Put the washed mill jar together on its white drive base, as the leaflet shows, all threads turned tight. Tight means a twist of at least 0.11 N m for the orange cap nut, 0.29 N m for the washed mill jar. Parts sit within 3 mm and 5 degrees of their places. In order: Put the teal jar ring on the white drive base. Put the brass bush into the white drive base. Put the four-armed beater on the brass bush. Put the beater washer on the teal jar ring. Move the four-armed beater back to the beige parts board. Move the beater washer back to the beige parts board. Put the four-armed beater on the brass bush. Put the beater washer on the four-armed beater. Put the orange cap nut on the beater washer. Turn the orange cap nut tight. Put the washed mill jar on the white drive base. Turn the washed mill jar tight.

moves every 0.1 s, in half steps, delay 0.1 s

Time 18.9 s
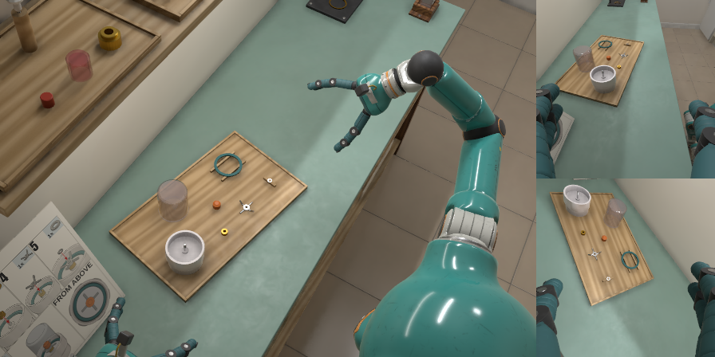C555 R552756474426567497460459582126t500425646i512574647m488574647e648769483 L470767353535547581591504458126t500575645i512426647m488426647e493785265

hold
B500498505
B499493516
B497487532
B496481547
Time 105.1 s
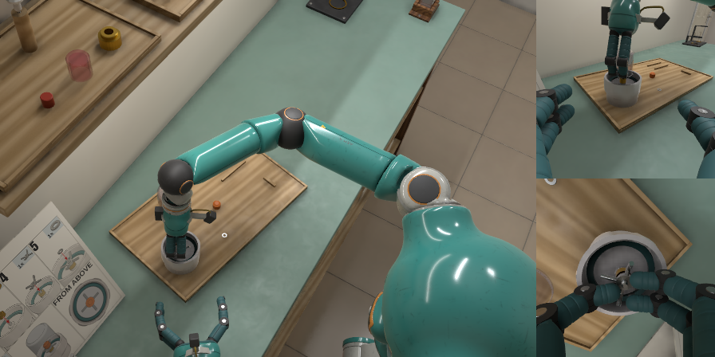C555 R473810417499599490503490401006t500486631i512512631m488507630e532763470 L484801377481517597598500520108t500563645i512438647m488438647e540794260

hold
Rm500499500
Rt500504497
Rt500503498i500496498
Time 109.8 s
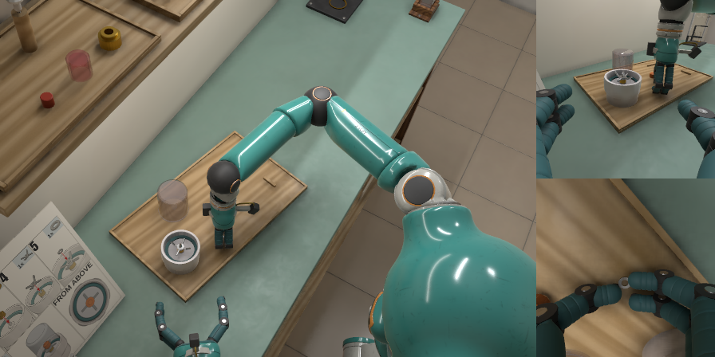C555 R498826435501600497513497401005t500488628i512510630m488510630e550765490 L484801377481517597598500520108t500563645i512438647m488438647e540794260

hold
hold
R500500500
R500498500
R500494500i500498499
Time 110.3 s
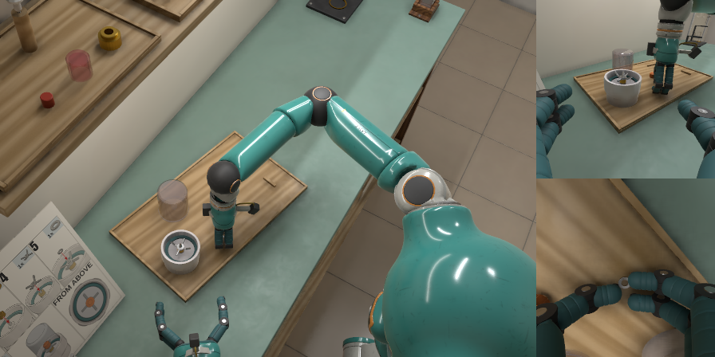C555 R498826435501600497513497401005t500488629i512510631m488509630e550765490 L484801377481517597598500520108t500563645i512438647m488438647e540794260

R500492500
R500488500t500502500
R500486500
R500490500
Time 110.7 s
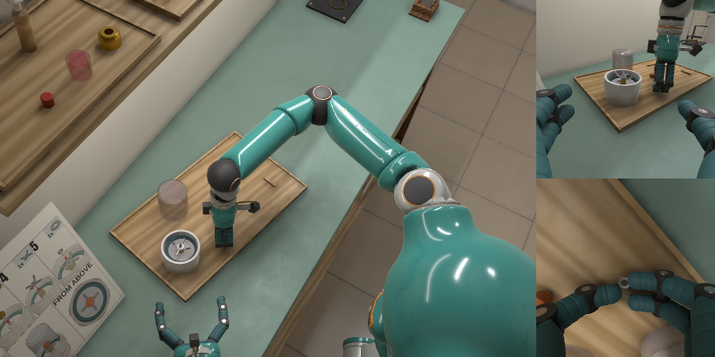C555 R498824435501600497513497401004t500488629i512510631m488509630e550764490 L484801377481517597598500520108t500563645i512438647m488438647e540794260

Ri500497499
Rm500499500
hold
R497496499
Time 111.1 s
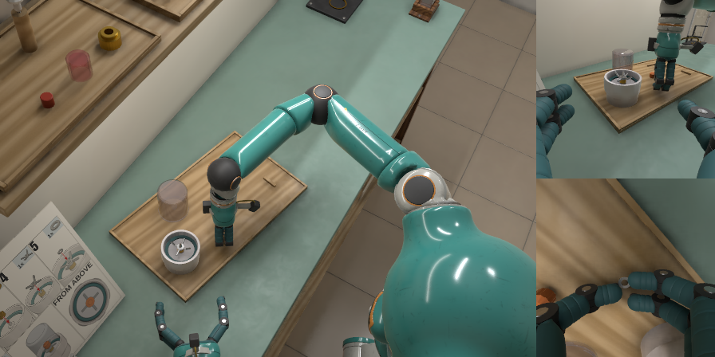C555 R498824435501600497513497401004t500488630i512510631m488509630e550764490 L484801377481517597598500520108t500563645i512438647m488438647e540794260

R496474497
R492448493
R476432483
R459426472
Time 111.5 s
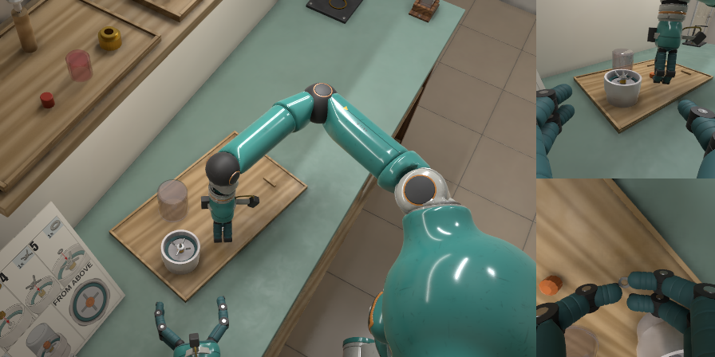C555 R496816434500600497513497401004t500488630i512510631m488508630e549762490 L485801377481517597598500520108t500563645i512438647m488438647e540794260

R442438458
R430454450i500498499e440484436
R426474448
R428490451
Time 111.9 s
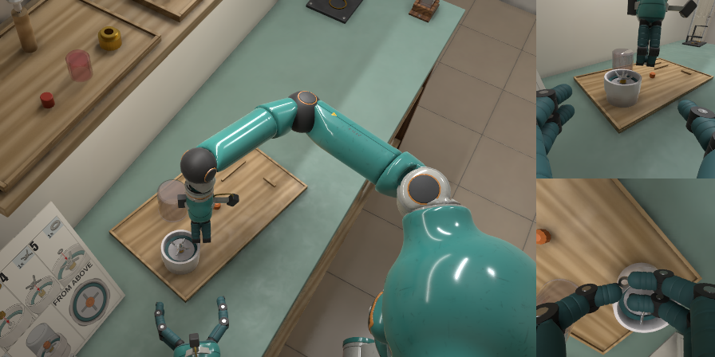C555 R483804425501600497513497401004t500488630i512510631m488508630e538759479 L484801377481517597598500520108t500563645i512438647m488438647e540794260

R447510462
R468522476
R484518490
hold
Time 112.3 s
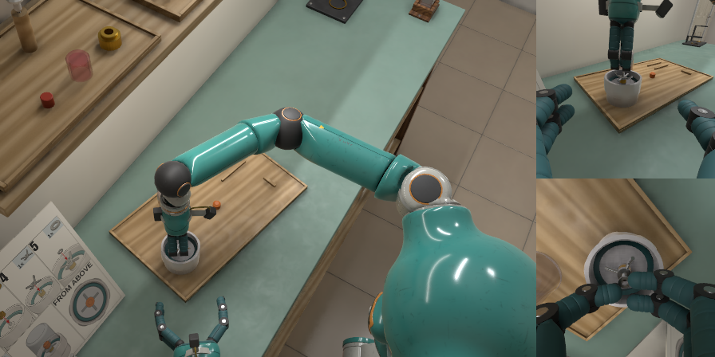C555 R473806417501600498513498401004t500488630i512510631m488508630e530760466 L484801377481517597598500520108t500563645i512438647m488438647e540794260

Rm500501500
hold
hold
R501506502
R503508501m500499500
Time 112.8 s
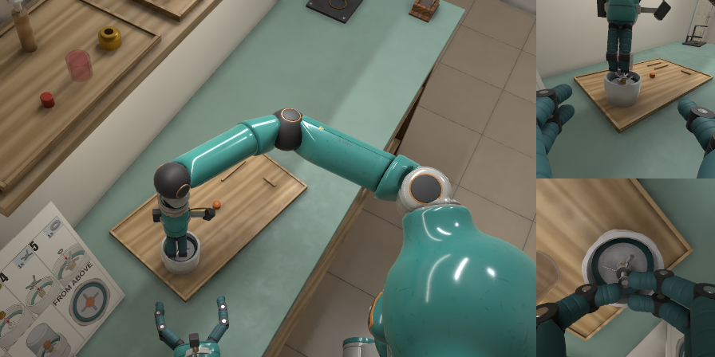C555 R473806417500600498513498401004t500488630i512510631m488509630e530760466 L484801377481517597598500520108t500563645i512438647m488438647e540794260

R501506502
R500502500
hold
hold
hold
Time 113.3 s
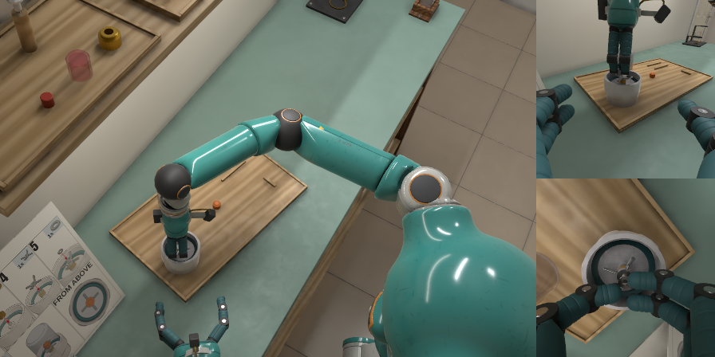C555 R473807417500600498513498401004t500488630i512510631m488509630e530760467 L484801377481517597598500520108t500563645i512438647m488438647e540794260

hold
Rm500501500
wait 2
R499502498
hold
R500504500m500499500
R501506502
R501506502
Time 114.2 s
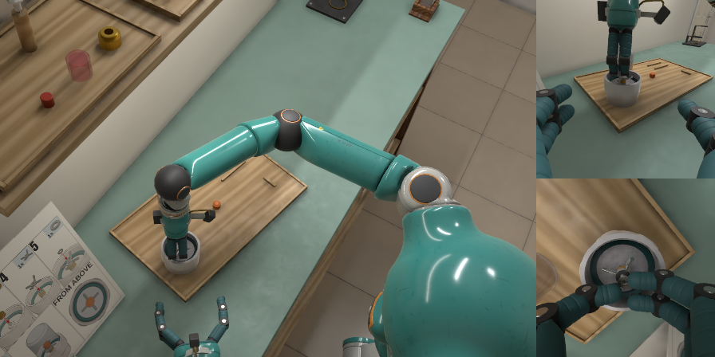C555 R473808417500600498513498401004t500488630i512510631m488509630e530761467 L484801377481517597598500520108t500563645i512438647m488438647e540794260

R500506500
hold
hold
Ri500498500m500501500
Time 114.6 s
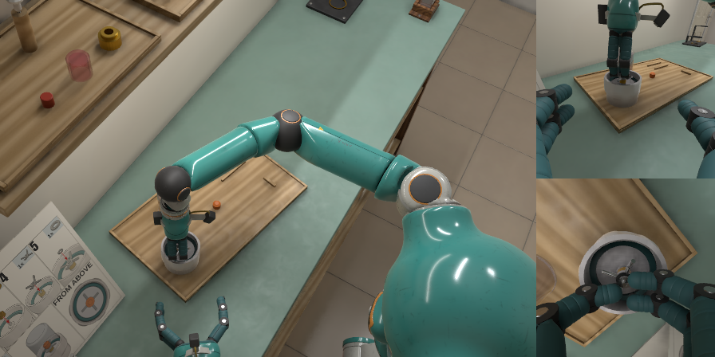C555 R473809417500600498513498401004t500488630i512510631m488508630e530761467 L484801377481517597598500520108t500563645i512438647m488438647e540794260

hold
Rt500501499
Ri500499499m500499500
Rt500499500i500501499m500501500
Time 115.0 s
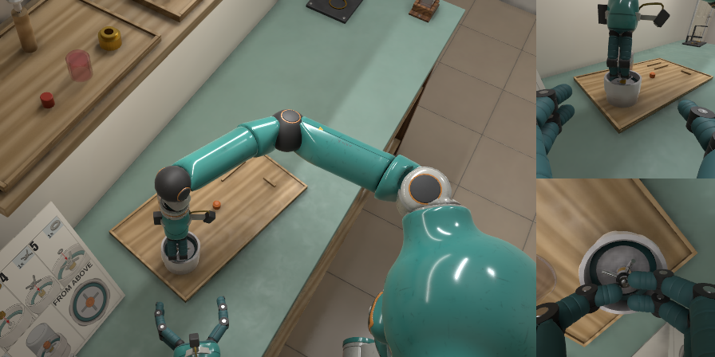C555 R473809417500600498513498401004t500488629i512510632m488509630e530761467 L484801377481517597598500520108t500563645i512438647m488438647e540794260

Rt500497500i500502499m500502500
Rt500496500i500504500m500504500
Ri500504500m500505500
hold
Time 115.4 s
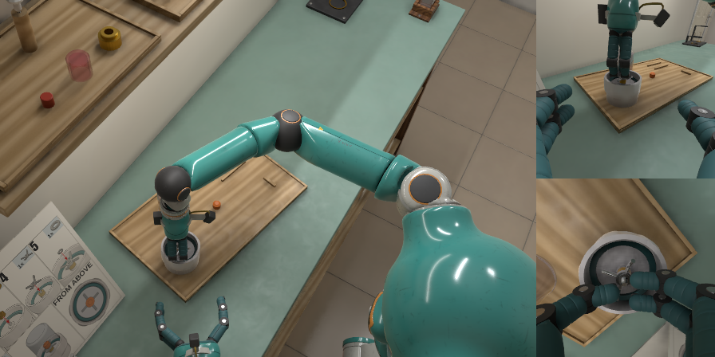C555 R473809417500600498513498401009t500485629i512513631m488511630e530761467 L484801377481517597598500520108t500563645i512438647m488438647e540794260

hold
Rm500502501
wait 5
R500482500
R500464500
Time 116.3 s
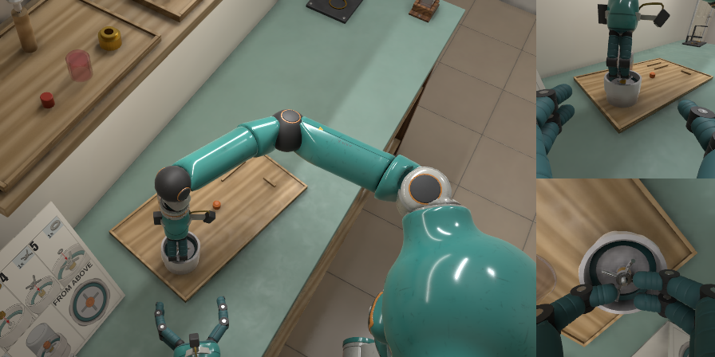C555 R473809417500600498513498401014t500484629i512515631m488515631e530761467 L484801377481517597598500520108t500563645i512438647m488438647e540794260

R498456501
R500464500
R500478500
R500494500
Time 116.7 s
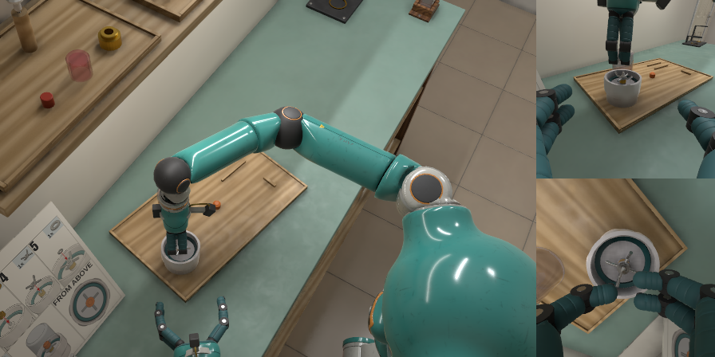C555 R473801417500600498513498401014t500484629i512515631m488515631e530758466 L484801377481517597598500520108t500563645i512438647m488438647e540794260

hold
hold
Rt500498503i500502502m500502502
Rt500486512i500515511m500514511
Rt500467518i500536518m500536518
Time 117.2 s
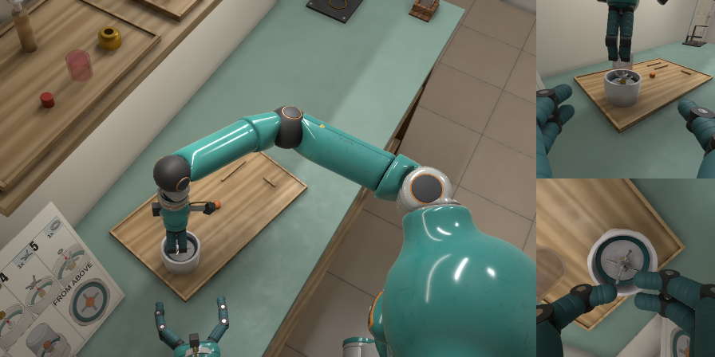C555 R473800417500600498513498401016t500483631i512516632m488516632e530757466 L484801377481517597598500520108t500563645i512438647m488438647e540794260

Rt500452514i500548514m500548514
Rt500459505i500543504m500543504
Rt500474499
Rt500487497i500512497m500512497
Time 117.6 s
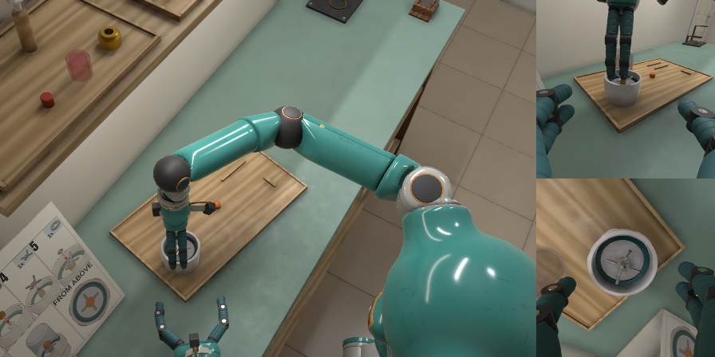C555 R473800417500600498513498401115t500434648i512566648m488566649e530757466 L484801377481517597598500520108t500563645i512438647m488438647e540794260

hold
Rt500497499
R502496504501500502500t500507499i500492500m500491500
R504492507500500504500t500512500i500488500m500488500
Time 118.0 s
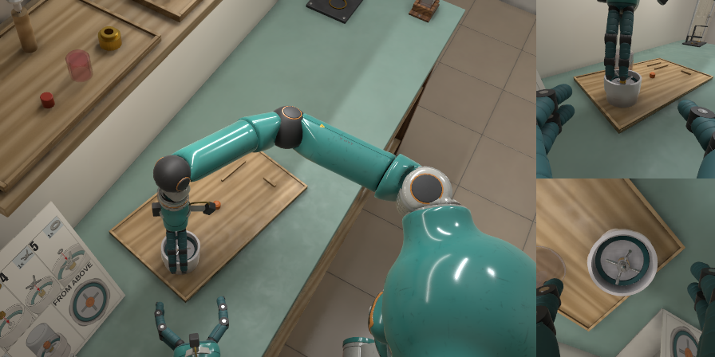C555 R473800417500600498513498401126t500426646i512573646m488573647e530757466 L484801377481517597598500520108t500563645i512438647m488438647e540794260

R506488512499500507500i500488500m500488500
R512490519501500511500t500509500i500489500m500489500
R515492524502500517500t500507500i500489500m500489500
R516496528502498521500t500506500i500489500m500489500e537490551
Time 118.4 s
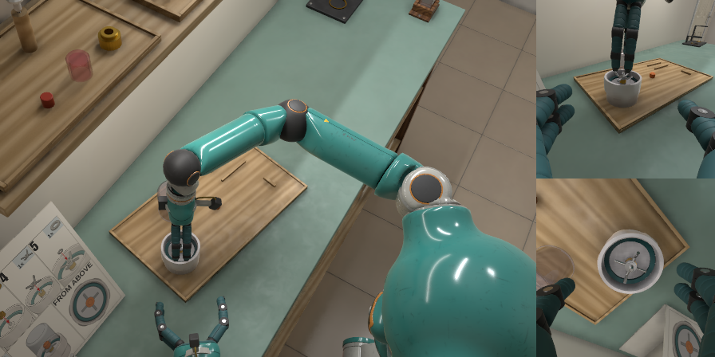C555 R475798420493600498513499401100t500440646i512557647m488557647e532756470 L484801377481517597598500520108t500563645i512438647m488438647e540794260

R518498531503498523500t500506500i500489500m500489500
R520500535504498525500t500507499i500489500m500489500
R520502535504498525500t500508499i500488500m500488500
R520502535504498525500t500508500i500488500m500488500
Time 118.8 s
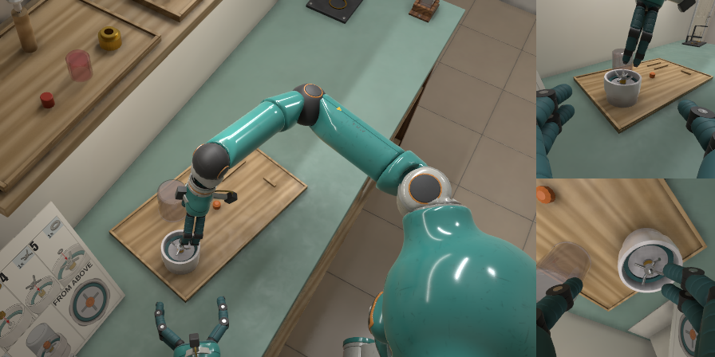C555 R478798427475597500515504401079t500448646i512544647m488544647e541755481 L485801377481517597598500520108t500563645i512438647m488438647e540794260

R521504537505498522500t500509500i500488500m500488500
R521504537503498519500t500509500i500488500m500488500
R520506535503498514500t500509500i500488500m500488500
R518508536504496507500t500511500i500494500m500494500
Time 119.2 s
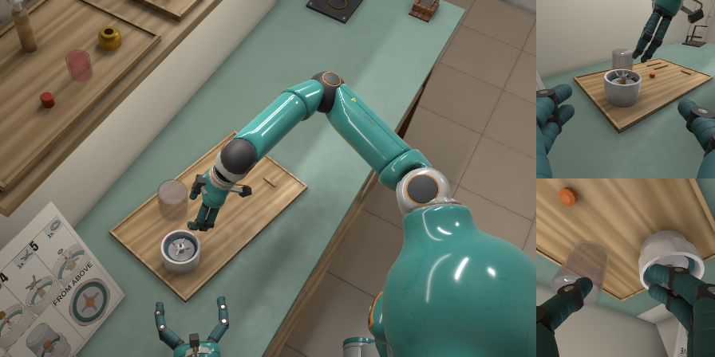C555 R483799436459591502515509402051t500460646i512528647m488528647e554754493 L485801377481517597598500520108t500563645i512438647m488438647e540794260

R518508536502496499500t500512500i500494500m500494500
R518510536501496493500t500512500
R517512534501498488500t500501500
R515514535500498482500t500502499i500496499m500496499
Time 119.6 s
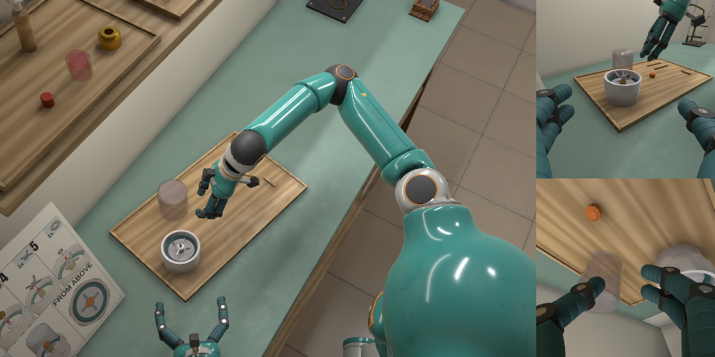C555 R486801443462592502518509402034t500472646i512523647m488523647e559753496 L485801377481517597598500520108t500563645i512438647m488438647e540794260

R514514531500496478500t500503500i500499500m500499500
R514516531498496474500t500506499i500497499m500498499
R513520529500498473500
R511524526500498473500t500501500i500501500m500501500
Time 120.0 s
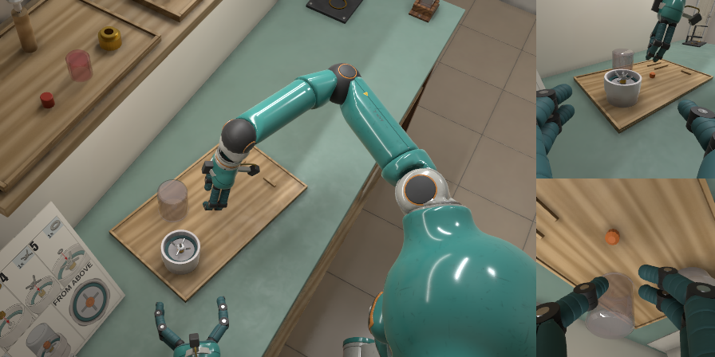C555 R490804449478598500521505402028t500475645i512520646m488520646e560753497 L484801377481517597598500520108t500563645i512438647m488438647e540794260

R508526521498498474500t500502500i500499500m500499500
R506528517498500479500t500501501i500502501m500502501
R504526512499500485500t500502500i500499500m500499500
R504524507499498489500t500501500i500502500m500502500
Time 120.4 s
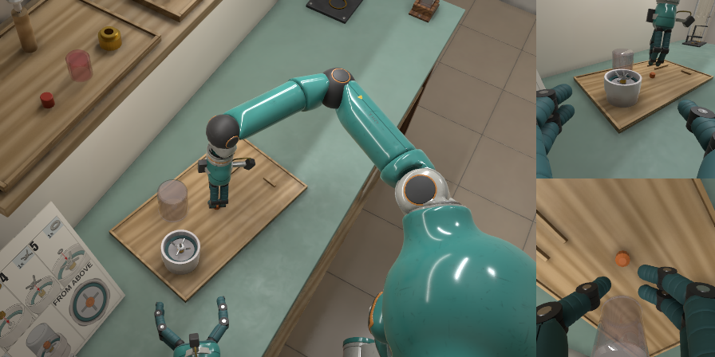C555 R492810454495600500523501403027t500476645i512521647m488521646e558755496 L484801377481517597598500520108t500563645i512438647m488438647e540794260

R502520504501500493500
R500518500
R500512500
hold
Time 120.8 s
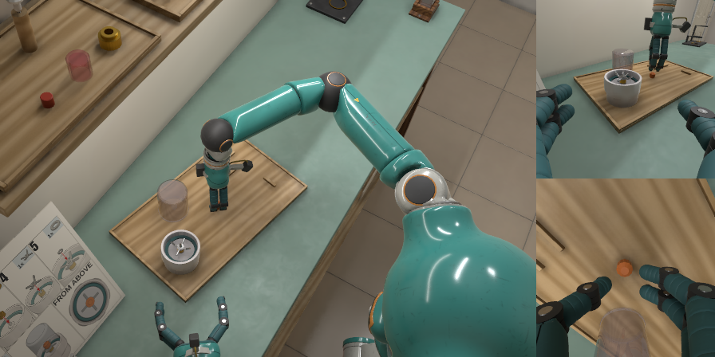C555 R492814454500600500523500403028t500477645i512522646m488522646e556757495 L484801377481517597598500520108t500563645i512438647m488438647e540794260

hold
hold
R502518504e504500503
R505536506499500498500e504502503
R505534504e504508503
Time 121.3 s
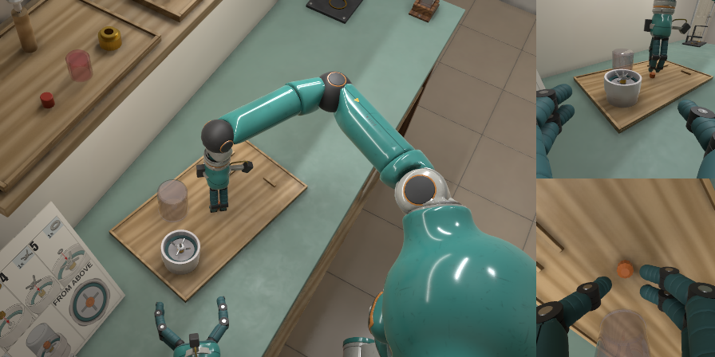C555 R492816455499600500523500403028t500477645i512522646m488522646e556758495 L484801377481517597598500520108t500563645i512438647m488438647e540794260

R501522502
R500512500
hold
hold
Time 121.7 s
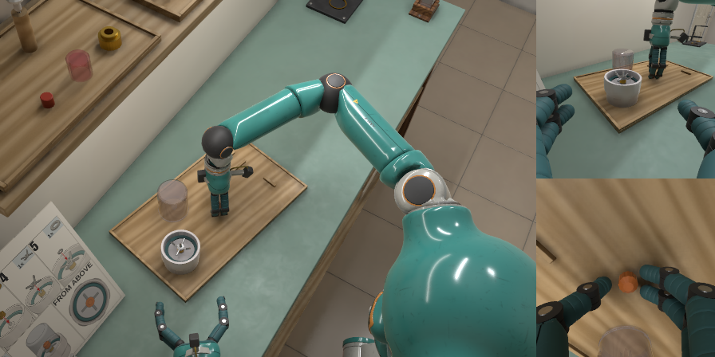C555 R493821455500600500523500403028t500477645i512522646m488522646e557759495 L484801377481517597598500520108t500563645i512438647m488438647e540794260

Rt500504500i500496500m500496500
hold
Rt500504500i500496500m500496500
Rt500504500i500496500m500496500
Rt500504500i500496500m500496500
Rt500504500i500496500m500496500
